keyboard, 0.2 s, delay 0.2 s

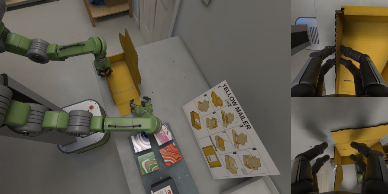R -16 842 306, -24 70 68, -96 -6 -28, 54, tips 19 -35 147, 18 35 146, -18 35 147, -18 -35 147. L -238 847 505, -6 100 -3, 93 7 36, 0, tips 18 6 145, 18 -6 145, -18 -7 146, -18 5 145. Base. Camera 885, 2 93 37, 100 -3 0

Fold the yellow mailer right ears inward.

R> a8 w20
